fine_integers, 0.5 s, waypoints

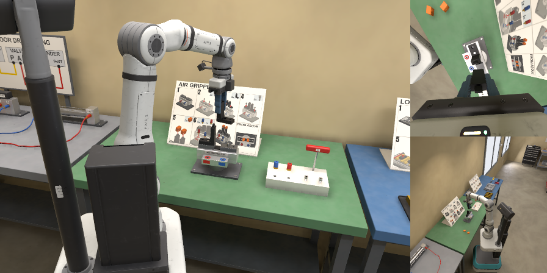R 363 -304 262, -1 0 -100, 79 -61 0, 30. Base. Camera -727 -76 678, 89 -14 -43, -15 -99 2
36335,-30442,26188,-28158,-13863,73,2950,0,0,0

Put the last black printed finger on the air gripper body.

35556,-32361,19135,-26093,-17498,115,126,21,0,-1
